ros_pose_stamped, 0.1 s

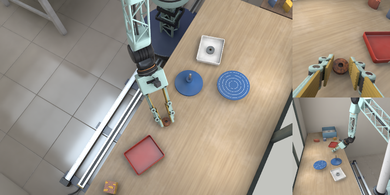R 810 413 33, 44 59 -67, 80 -60 0, 40. Camera 1079 569 1139, -27 -24 -93, -51 86 -8
pose: {position: {x: 0.8097, y: 0.4130, z: 0.0330}, orientation: {x: -0.818, y: -0.411, z: -0.361, w: 0.181}}
gripper: {position: 0.0400}

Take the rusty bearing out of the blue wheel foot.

pose: {position: {x: 0.8101, y: 0.4130, z: 0.0311}, orientation: {x: -0.818, y: -0.411, z: -0.361, w: 0.179}}
gripper: {position: 0.0643}
